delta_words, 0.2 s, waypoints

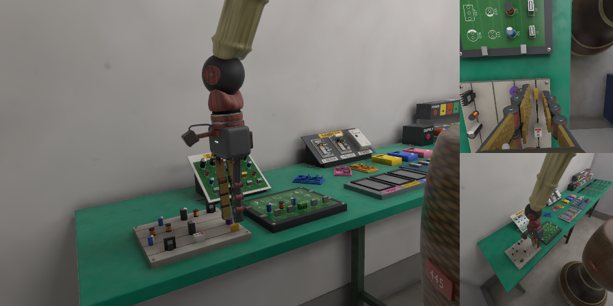R -8 253 632, 1 100 0, 44 -1 -90, 18. Base. Camera 1111, -1 20 98, 100 7 0

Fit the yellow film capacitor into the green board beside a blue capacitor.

R left 1 down 8 tipaway 0 B500500500
